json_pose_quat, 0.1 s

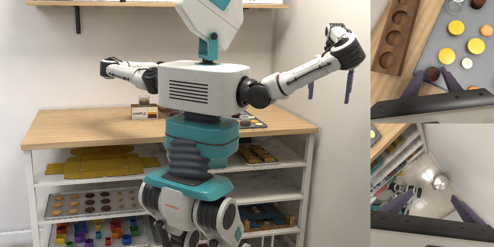R 340 -399 234, 0 0 -100, 0 -100 0, 128. L 472 426 37, 33 -9 -94, -24 -97 1, 61. Base. Camera -1274 -777 560, 81 53 -27, 55 -84 1
{"right": {"position": [0.340, -0.399, 0.234], "rotation": [0.000, 1.000, 0.000, 0.000], "gripper": 0.128}, "left": {"position": [0.472, 0.426, 0.037], "rotation": [0.025, 0.977, -0.119, 0.174], "gripper": 0.061}, "base": [0.000, 0.000, 0.000]}

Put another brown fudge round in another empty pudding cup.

{"left": {"position": [0.472, 0.426, 0.032]}}
